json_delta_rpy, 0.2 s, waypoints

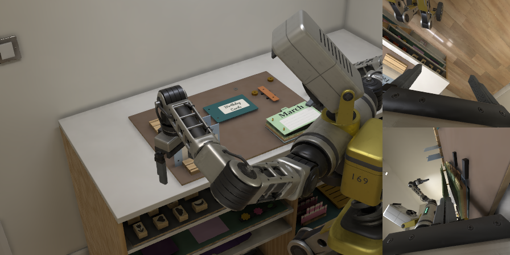R 287 -339 57, 8 99 -8, -4 -8 -100, 1. L 323 360 245, 0 0 -100, 0 100 0, 110. Base. Camera -407 1191 1172, 51 -63 -59, -80 -60 -5

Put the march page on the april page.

{"right": {"position": {"x": 0.0, "y": 0.0, "z": -4.7}, "rotation": {"roll": -1.4, "pitch": 0.5, "yaw": 0.0}, "grip": 0.00}, "left": {"position": {"x": -0.1, "y": 0.1, "z": 0.0}}}
